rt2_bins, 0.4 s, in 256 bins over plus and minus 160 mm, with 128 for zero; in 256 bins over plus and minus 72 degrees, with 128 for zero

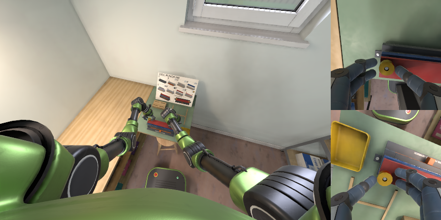R 531 -17 107, -1 1 -100, -27 96 1, 33, tips 0 -25 146, 12 25 146, -12 25 147. L 568 219 106, -1 2 -100, -15 -99 -2, 33, tips 0 25 145, 12 -24 146, -12 -25 146. Base. Head 7 57. Camera 104 11 1016, 54 7 -84, 12 -99 0

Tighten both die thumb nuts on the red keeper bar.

0 128 128 128 128 128 213 190 128 128 128 128 128 128 128 128 128 129 128 129 129 129 213 189 128 128 128 128 128 128 128 128 128 128 128 128 128 128
